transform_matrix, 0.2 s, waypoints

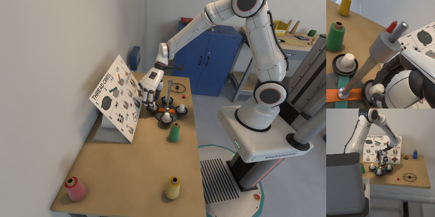R 521 -237 76, 1 2 -100, 70 72 2, 19, tips 22 46 176, 34 86 178, 9 86 177, -15 61 79, -31 60 72. Base. Camera 634 458 666, -18 -72 -66, -98 18 8
matrix: -0.719 0.695 0.008 0.521 0.695 0.718 0.018 -0.237 0.007 0.019 -1.000 0.076; gripper: 0.019; thumb: 0.022 0.046 0.176; index: 0.034 0.086 0.178; middle: 0.009 0.086 0.177; ring: -0.015 0.061 0.079; little: -0.031 0.060 0.072
base: 0.000 0.000 0.000

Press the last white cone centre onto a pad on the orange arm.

matrix: -0.720 0.694 0.004 0.521 0.694 0.720 0.019 -0.236 0.010 0.017 -1.000 0.077; gripper: 0.004; thumb: 0.024 0.074 0.166; index: 0.032 0.073 0.173; middle: 0.009 0.072 0.172; ring: -0.014 0.061 0.079
